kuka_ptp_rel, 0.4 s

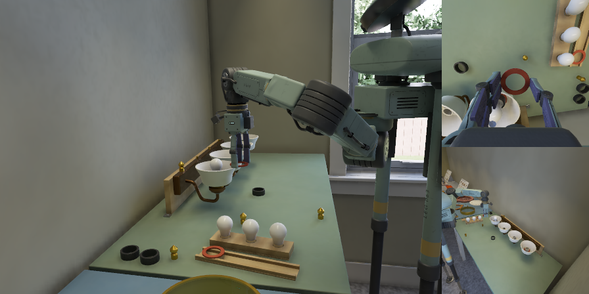R joints -56 112 68 119 60 97 -43, 590 -64 193, 0 1 -100, 44 90 1, 56. Torso joints 609. Base. Camera 645 953 454, 0 -98 -21, -100 1 -5

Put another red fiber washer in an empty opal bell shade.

PTP_REL {A1 16.71, A2 1.02, A3 2.51, A4 -5.19, A5 0.91, A6 0.13, A7 -11.15}
GRIP(51.1)
